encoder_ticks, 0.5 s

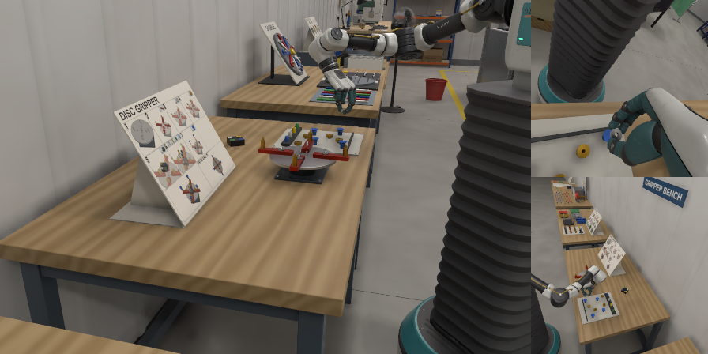R joints 8 65 89 98 -106 -95, 319 -479 958, -5 -6 -100, -22 97 -4, 11, tips 15 33 124, 25 58 126, 7 60 125, -10 43 56, -22 42 51. Torso joints 412. Base. Camera 1262 847 1327, -41 -84 -36, -90 43 1
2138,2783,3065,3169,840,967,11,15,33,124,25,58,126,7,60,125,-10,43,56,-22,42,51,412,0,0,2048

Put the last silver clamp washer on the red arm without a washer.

2382,2552,2956,2948,853,1198,0,16,41,122,23,54,125,6,56,124,-11,42,56,-21,41,52,412,0,0,2048
